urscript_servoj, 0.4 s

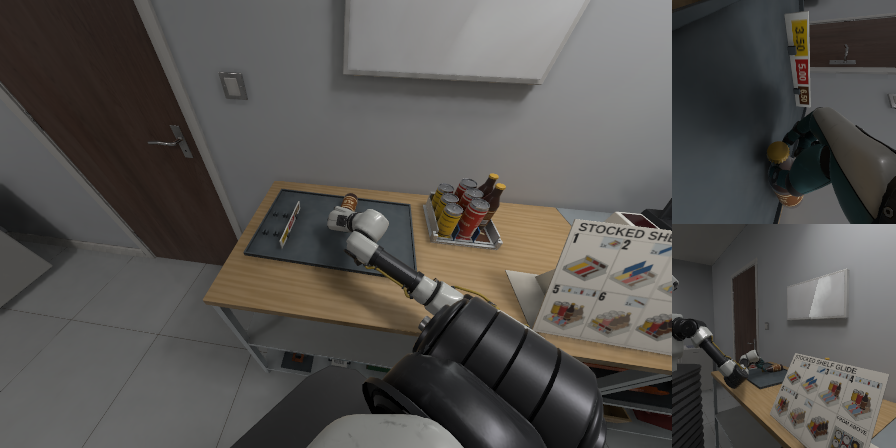R joints -5 42 111 17 -47 -30, 487 -451 38, 42 -58 -69, 81 59 0, 12, tips 15 28 124, 16 66 125, 6 44 72, -10 40 64, -21 39 58. Torso joints 357. Base. Head -40 43. Camera 69 -59 602, 54 -47 -70, -64 -77 2
servoj([-0.0920, 0.7258, 1.9304, 0.2961, -0.8161, -0.5274])
rq_move(223)
set_thumb([0.015, 0.028, 0.124])
set_index([0.016, 0.066, 0.125])
set_middle([0.006, 0.044, 0.072])
set_ring([-0.010, 0.040, 0.064])
set_little([-0.021, 0.039, 0.058])
set_torso([0.357])
set_base([0.000, 0.000, 0.0000])
set_head([-0.6982, 0.7491])

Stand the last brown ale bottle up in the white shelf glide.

servoj([-0.0720, 0.8078, 1.9614, 0.4229, -0.8830, -0.4845])
rq_move(255)
set_thumb([0.017, 0.044, 0.119])
set_index([0.017, 0.050, 0.121])
set_middle([0.007, 0.044, 0.067])
set_ring([-0.010, 0.040, 0.059])
set_little([-0.020, 0.039, 0.055])
set_base([0.000, 0.000, 0.0005])
set_head([-0.6958, 0.7493])
